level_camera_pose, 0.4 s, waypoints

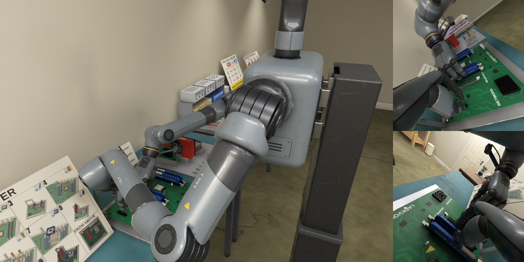R -186 650 833, -2 100 -2, -40 -3 -92, 0, tips 17 42 123, 24 58 126, 6 57 125, -14 43 56. L -245 624 736, 0 100 0, -21 0 -98, 0, tips 17 -36 124, 24 -56 125, 6 -44 75, -13 -40 67. Base. Camera 702, 0 43 90, 100 0 0
R453663458498600498460497408000t500500500i500500500m500500500r500500500 L439656434500600500479500402000t500500500i500500500m500500500r500500500 B500500500

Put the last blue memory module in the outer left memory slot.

R454667459499600498460498408000t503522490i499485494m500485492 L438656434500600499479500402000
